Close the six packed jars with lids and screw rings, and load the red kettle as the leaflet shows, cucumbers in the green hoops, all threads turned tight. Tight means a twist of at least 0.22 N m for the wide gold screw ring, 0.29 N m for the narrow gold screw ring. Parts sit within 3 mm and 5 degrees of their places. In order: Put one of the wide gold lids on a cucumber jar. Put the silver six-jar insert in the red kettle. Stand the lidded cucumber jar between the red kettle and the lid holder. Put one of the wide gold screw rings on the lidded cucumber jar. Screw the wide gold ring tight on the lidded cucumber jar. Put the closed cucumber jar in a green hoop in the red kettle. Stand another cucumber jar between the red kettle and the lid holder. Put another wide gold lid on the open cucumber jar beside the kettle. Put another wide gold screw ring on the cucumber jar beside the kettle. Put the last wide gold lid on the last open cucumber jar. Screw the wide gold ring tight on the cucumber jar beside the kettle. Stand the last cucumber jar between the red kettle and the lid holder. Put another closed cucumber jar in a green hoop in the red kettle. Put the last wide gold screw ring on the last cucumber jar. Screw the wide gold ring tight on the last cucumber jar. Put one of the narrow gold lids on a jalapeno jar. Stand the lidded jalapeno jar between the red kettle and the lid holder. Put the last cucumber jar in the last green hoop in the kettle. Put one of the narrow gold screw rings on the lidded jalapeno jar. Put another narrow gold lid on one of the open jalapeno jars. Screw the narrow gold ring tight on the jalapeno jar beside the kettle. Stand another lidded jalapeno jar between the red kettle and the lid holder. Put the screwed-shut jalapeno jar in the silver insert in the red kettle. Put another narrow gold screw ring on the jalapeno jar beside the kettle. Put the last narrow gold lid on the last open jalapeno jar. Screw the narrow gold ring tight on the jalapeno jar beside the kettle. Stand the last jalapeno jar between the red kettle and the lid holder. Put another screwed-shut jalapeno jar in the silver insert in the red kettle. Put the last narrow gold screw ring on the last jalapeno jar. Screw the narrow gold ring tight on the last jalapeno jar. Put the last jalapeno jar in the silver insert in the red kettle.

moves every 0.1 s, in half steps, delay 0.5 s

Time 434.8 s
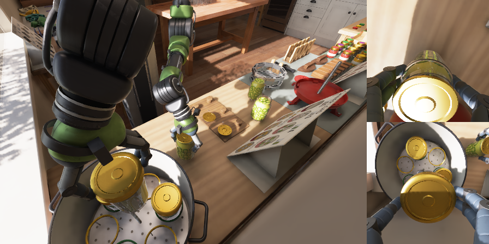C548 R468573279500600501577499564083t500449645i512550647m488549646e441556359 L501638345500600501577500436069t500543645i512457646m488456646e497567441

R489642477
R496650492
R500644503
R504626505498498499500
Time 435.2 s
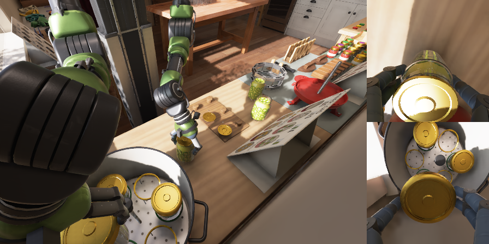C548 R460582262500600501587499549083t500449645i512550647m488549646e440548347 L501641344500600500577500436069t500543645i512457646m488456646e497567440

R504594508
R504566508
R503532507
R503510507
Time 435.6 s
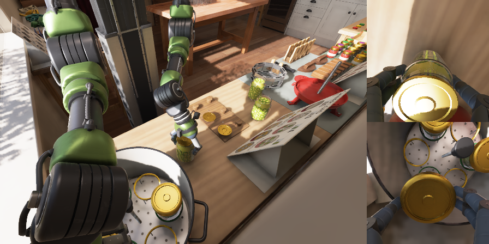C548 R457609255499600501586500550083t500449645i512550647m488549646e438547344 L501641344500600500577500436069t500543645i512457646m488456646e497567440

hold
hold
hold
hold
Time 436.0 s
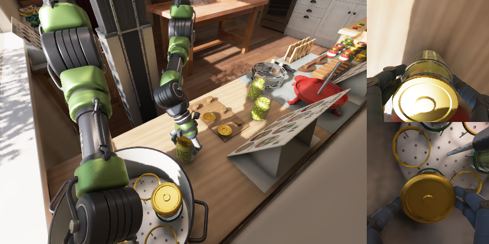C548 R457625256500600501586500551083t500449645i512550647m488549646e440543341 L501641344500600500577500436069t500543645i512457646m488456646e497567440

hold
R501498506
R503504507
R503508507
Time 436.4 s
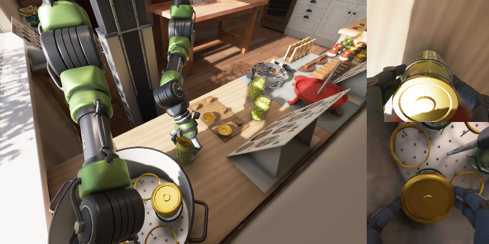C548 R457628256500600501586500551083t500449645i512550647m488549646e440543340 L501641345500600500577500436069t500543645i512457646m488456646e497567440

R503506507
hold
hold
hold
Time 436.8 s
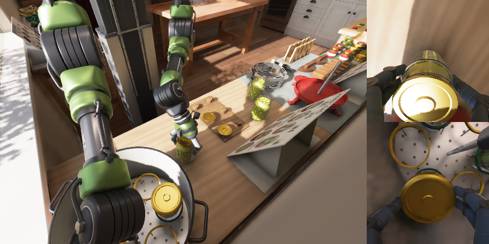C548 R457628256500600501586500551083t500449645i512550647m488549646e440543340 L501641345500600500577500436069t500543645i512457646m488456646e497567440

R498502506t500526498i500479499m500479499 L500498503t500476496i500520498m500521497
R499498504t500509500i500493500m500493500 L500496503t500492500i500507500m500507500
R498488506t500499500i500501500m500501500 L500486503t500501500i500499500m500499500
R499476504t500498500i500502500m500502500 L500472503t500502500i500498500m500498500
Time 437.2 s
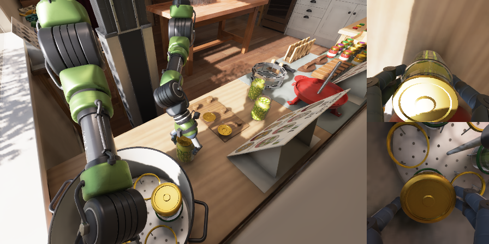C548 R458630256500600501586500551083t500449645i512550647m488549646e441541339 L501641345500600500577500436069t500543645i512457646m488456646e497567440

R499450504t500497500i500503500m500503500 L500448503t500503500i500497500m500497500
R500422507t500496500i500504500m500504500 L501426506t500504500i500497500m500496500
R495404521i500503500 L506412505501498498500t500504500i500497500
R491394536500496500500t500498500i500501500m500502500 L516410504501496498500i500498500m500499500
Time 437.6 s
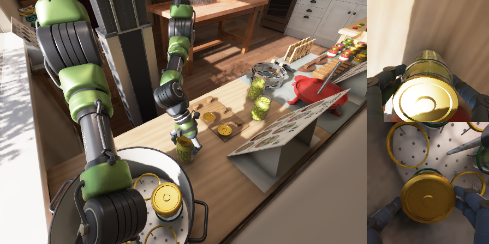C548 R458630256500600501586500551085t500448645i512551646m488550646e441540338 L501641345499600500577500436071t500544645i512456647m488456647e497567440

R487398559500494500500 L546428501500492500500t500501500
R482408583500492500500 L579454500500486500500
R474426612500488500500t500501500 L611482504500482500500
R468440633502484501500 L629500506500480500500
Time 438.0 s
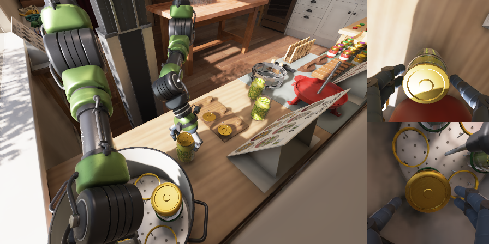C548 R458621256500600500586500551092t500445645i512554647m488554646e440544342 L501632345500600499577500436079t500548645i512453647m488452647e497567442

R463454646502482501500 L629514516500482500500
R463460654502480501500t500500501 L621520523500486500500
R461466657502478501500 L606524534501490498500
R462472655502476501500 L592526547501490498500
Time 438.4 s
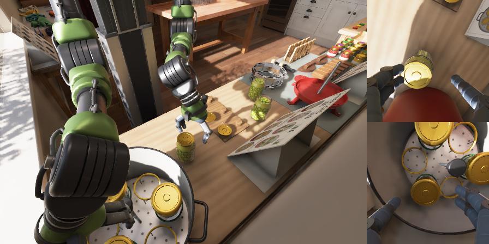C548 R455604266501600499584500554094t500444645i512555647m488555646e435554353 L510621344500600500580500441081t500550645i512452647m488451647e498567442

R462484652502474501500 L574526561
R463496646502474501500 L557528571498494499500
R467516631502476501500 L538526581498498499500
R471534615502480501500 L517526589498502499500
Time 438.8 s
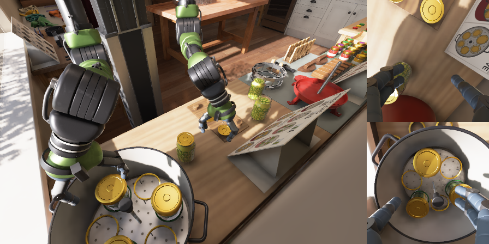C548 R449596290500600499578500563094t500444645i512555647m488555646e428566373 L531623347499600500586501449081t500550645i512452647m488451647e504567441

R475558596503482500500 L495526600500506500500
R480578579503482500500 L479526608501508498500
R484602560503482500500 L462526614501510498500
R490618542500484500500 L450524614500512500500
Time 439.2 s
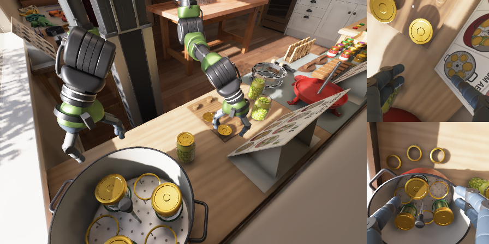C548 R443594316500600499567501574094t500444646i512555647m488555646e417572396 L544628357499600500588501453081t500550645i512452647m488451647e506569447

R494636525500486500500 L440528614500512500500
R498646513500486500500 L437530608500512500500
R498646506 L449538581500510500500
R498636503498492499500 L467538550
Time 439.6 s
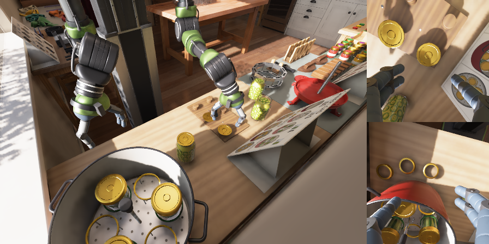C548 R439604332500600500559500581094t500444646i512555647m488555646e406571415 L543633374500600500586500450081t500550645i512452647m488451647e503572462

R499608502 L485530521
R499578502
R500542500 L499504502
R499518502
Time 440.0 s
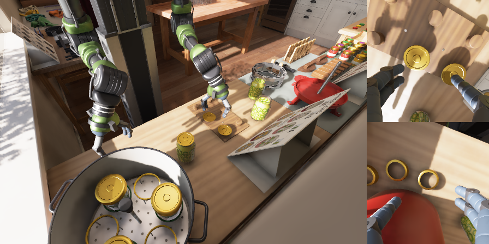C548 R438628336499600501551500586094t500444646i512555647m488555646e400569423 L534638393500600500583500444081t500550645i512452647m488451647e497571483

hold
hold
hold
hold
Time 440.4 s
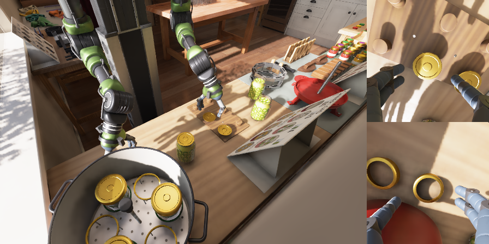C548 R438646336500600500549500587094t500444646i512555647m488555646e401569422 L531642397500600500582500442081t500550645i512452647m488451647e496570490

R500498500
R501498498 L500498503
hold
hold
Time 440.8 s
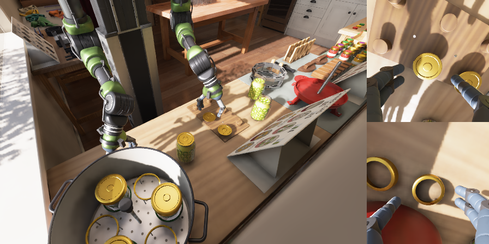C548 R438647336500600500549500587094t500444646i512555647m488555646e401569422 L531642397500600500582500442081t500550645i512452647m488451647e496570490

hold
R499514502t500503500i500496500m500495500
R500532503t500504500i500495500
R500544503t500504500
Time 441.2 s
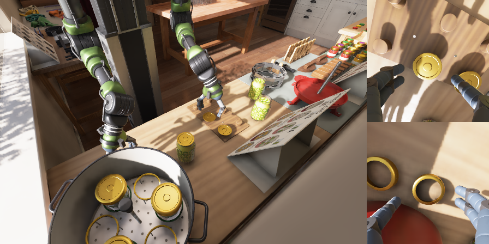C548 R438647336500600500549500587094t500444646i512555647m488555646e401569422 L531642397500600500582500442081t500550645i512452647m488451647e496570490

R499544502i500497500m500497500
R499536502t500512500i500491500m500490500
R499526502t500504500i500497500m500496500
R499514502t500499499i500501500m500502500
